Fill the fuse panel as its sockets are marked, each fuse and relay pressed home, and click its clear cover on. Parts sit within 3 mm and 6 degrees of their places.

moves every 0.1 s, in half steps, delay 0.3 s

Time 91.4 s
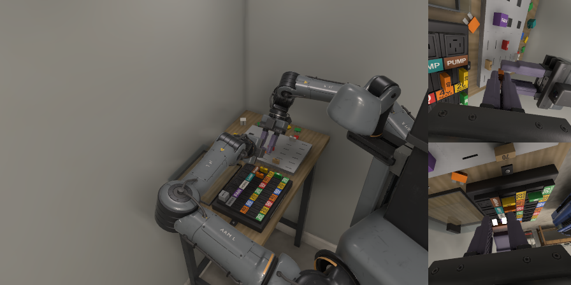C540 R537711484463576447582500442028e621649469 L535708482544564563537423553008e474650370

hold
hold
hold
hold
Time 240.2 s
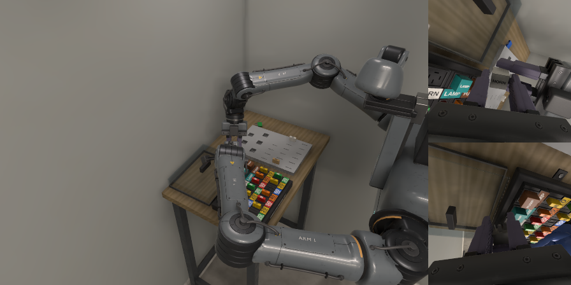C540 R511713485493592461599502488027e592641508 L511708480509564576507423564036e509654352

hold
hold
hold
hold
hold
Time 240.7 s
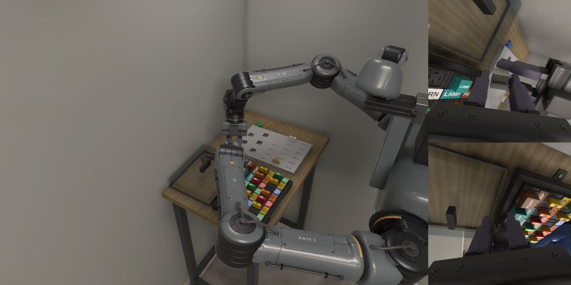C540 R511713485493592461599502488027e592641508 L511708480509564576507423564030e509654352

hold
R500500500500500500511
hold
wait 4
R499496503 L501496496
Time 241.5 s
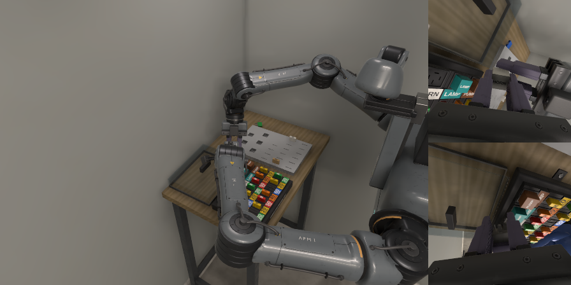C540 R511713485493592461599502488033e592641507 L511708480509564576507423564027e509654352

R500486506 L499490490
R502478512499506498500 L497486480494502502500
R502474525502514493500 L500484468487504506500
R501486540506534485508e498486488 L501494464475510513500
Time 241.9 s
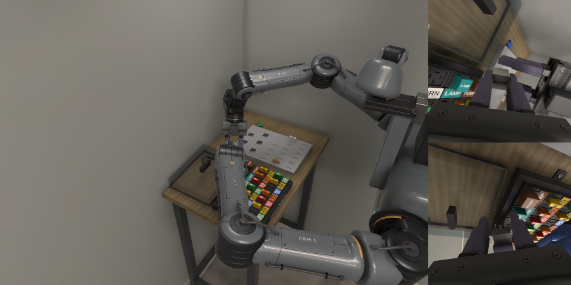C540 R511713485493592461599502488038e592641507 L511707480508564576507423564027e509654352

R499508553511562477500e497492491 L503512465454522521500
R499528566516584472500e491506492 L509526470437530527500
R499536574518598471500e487512494 L511530469429536528500
R499540574516604473500e488520496 L508530466432536523500
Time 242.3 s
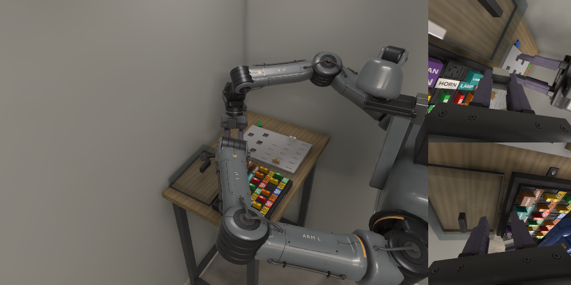C540 R511709491493593465595495469038e592638506 L510706472508575565517434574027e510648351

R499538574516606478500e487518494 L508528466436534517500
R497538573518606484500e485524494 L506528475451528510500
R497538575520606489500e487528498 L504530488470516506500
R498536570517604494500e487528498 L500532494486506503500
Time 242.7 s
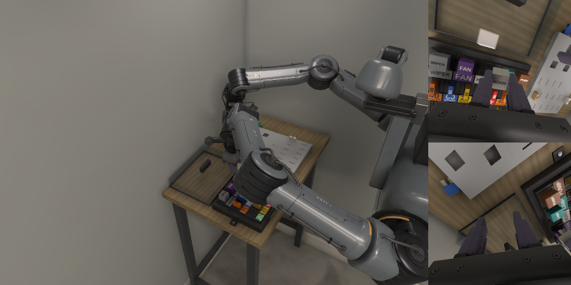C540 R511717508494598482545487412046e590641504 L512712465503598520547481586027e522631375

R497534566516600499500e485528494 L501526497
R497528556515580499500 L500516500
R499518536509552501500
R499508517505528503500
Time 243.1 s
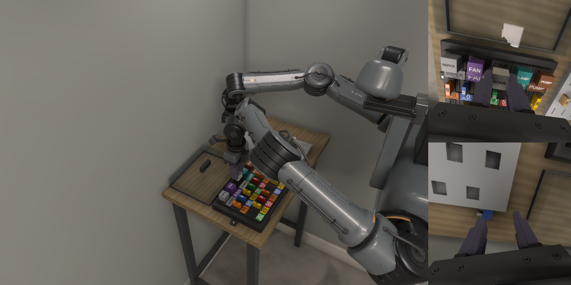C540 R511725524494600500467498406046e587646503 L513719463500600500556500583027e532631391

R501502508
hold
hold
R497504499 L500502500
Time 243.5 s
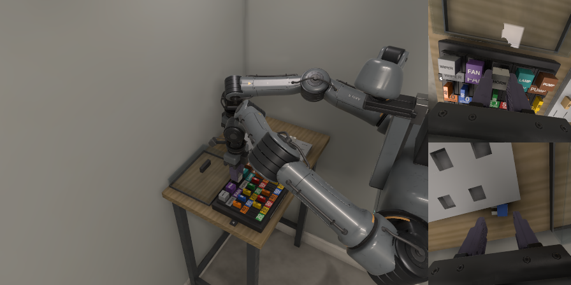C540 R511728531495600508436503423046e584651502 L513720463500600500556500583027e532632391

R498510501 L500504500
R498522501 L500506500
R499530503 L500508500
R497534503 L500512500
R497532503 L500514500
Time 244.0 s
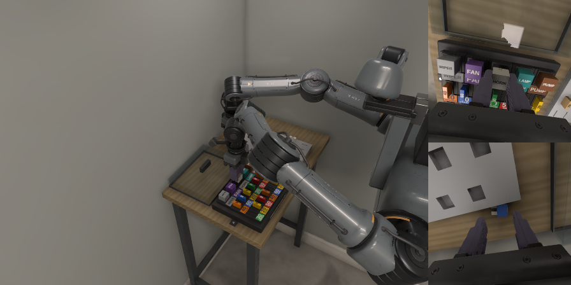C540 R510730531495600508437503423046e584652502 L513720463500600500556500583027e532632391

R498524501 L500514500
R500514500 L500514500
hold
hold
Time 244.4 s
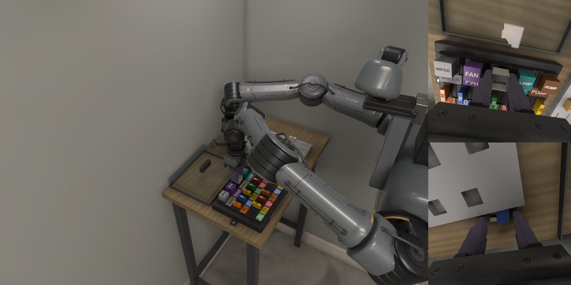C540 R510737531495600508437503423046e583656502 L513722463500600500556500583027e531633392

hold
R500500500500500500482
hold
hold
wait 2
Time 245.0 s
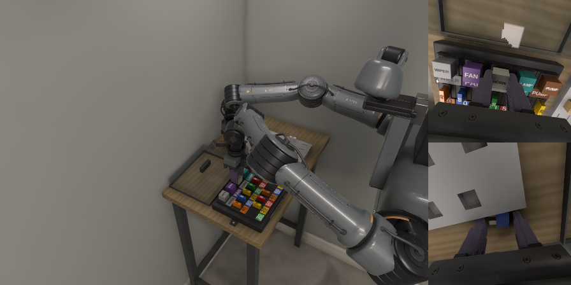C540 R510738531495600508437503423046e583657502 L513723463501600500556500583027e531634392

hold
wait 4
R500490500 L500514500
R502478499 L500520500
R505464496 L500530500
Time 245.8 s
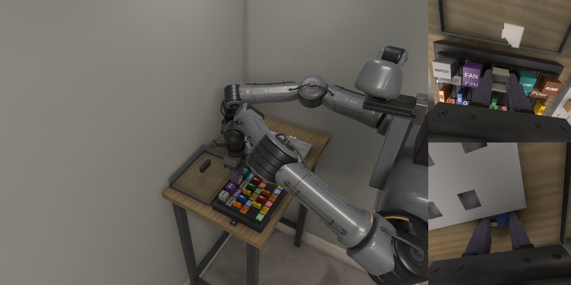C540 R510738531495600508437503423033e583657502 L513723463501600500556500583027e531634392

R511456490 L502536499
R518458477498500501500 L502534499
R525468467e537458530
R527482468498500501500e536460526 L502524499
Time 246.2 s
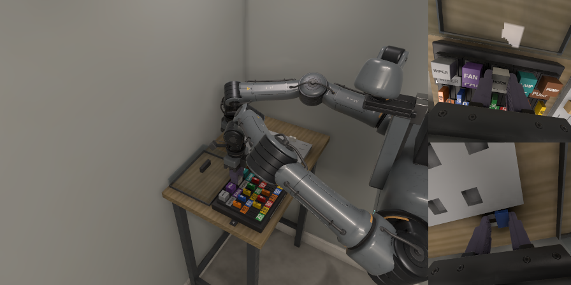C540 R510734531495599508437503423033e584655502 L513724463501600500556500583027e531634392

R524498471 L502516499
R517524482 L502506499
R508540493 L502498499
R501536497498500501500
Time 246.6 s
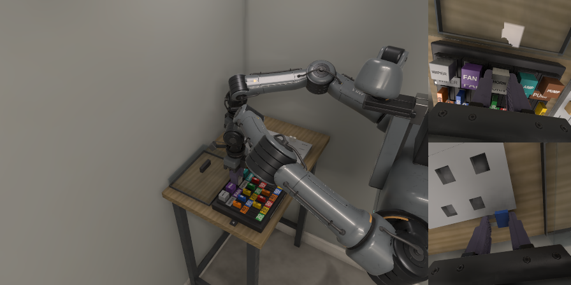C540 R514727525494599508437502423033e591646508 L513725463501600499556500583027e531635392

R499520498 L502496499
hold
hold
R500502500
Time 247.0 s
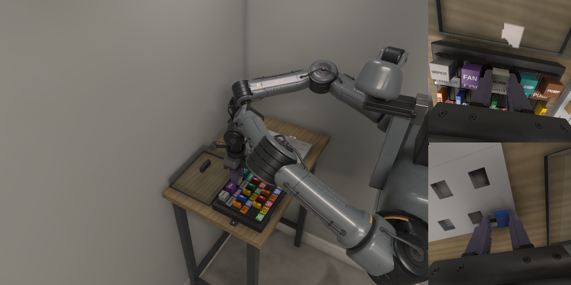C540 R516733523494600507437501423033e592649511 L513725463501600500556500583027e531635392

hold
hold
hold
L500500500
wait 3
R500500500500500500511 L500500500500500500510
L500500500500500500509
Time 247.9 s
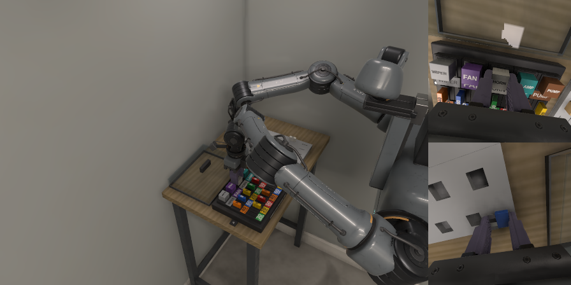C540 R516734522493600507437501423033e592649511 L513725463500600500556500583027e531634392

hold
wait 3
R500498500 L500496500
R500492500 L500486500
R502484499499490498500 L501472504502500499500
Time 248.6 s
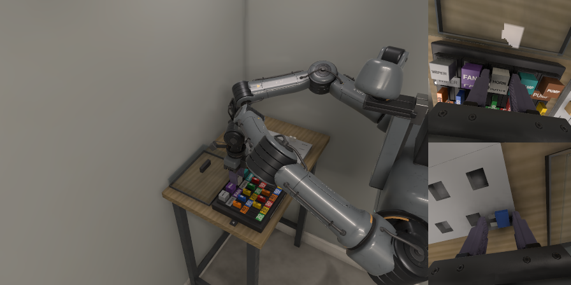C540 R516734523493600507437501423044e592649511 L513725463500600500556500583036e531634392

R503482501501470496500 L502460512510496499500
R503486501501446496500 L505458528524486496486
R503494501500418494500 L511460551544476492500
R505500503499400490500e489480480 L515462571559468487500
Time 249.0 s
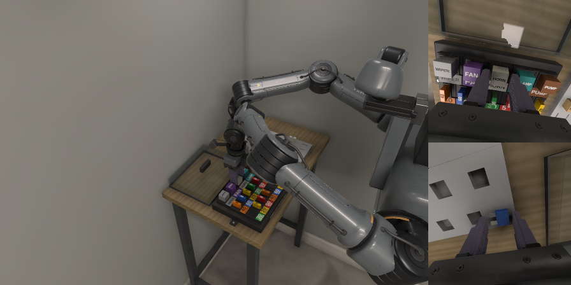C540 R516733522493600506438501422044e593648511 L513722463500600500556500583036e531633391

R503500503499392490500 L518460580569462479500
R504498505497392492500 L519458582571464474500
R504500505498394494500e491502491 L517460577565470472500
R504504505497410497500 L514466561553476474500
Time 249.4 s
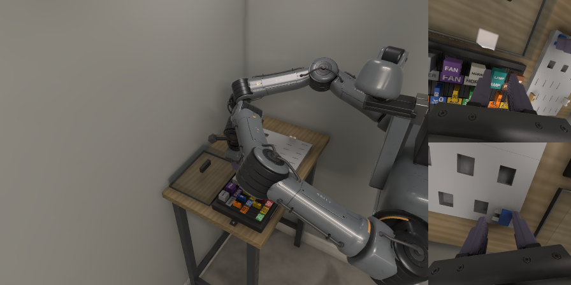C540 R517731523496600503492503400044e591644508 L515712474504595530541471586023e522635378

R503512503497438497500 L508480535532486483500
R503514501499464498500e493512498 L503492516516494491500
R500516500500484500500e497518505
R501514502500496500481e497516505 L501500502
